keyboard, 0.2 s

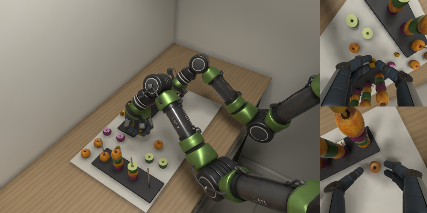R 51 825 866, -19 94 28, 82 0 57, 46, tips 0 -32 145, 12 31 147, -12 31 147. L -79 784 642, 0 100 0, -99 0 -16, 8, tips 0 13 145, 12 -12 146, -12 -12 147. Base. Camera 900, 0 71 70, 100 0 0

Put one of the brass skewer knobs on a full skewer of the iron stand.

R> f1 L> a25 r25 s30 q2 x8 thumb 0 -1 -1 index 0 2 -1 middle 0 1 -1
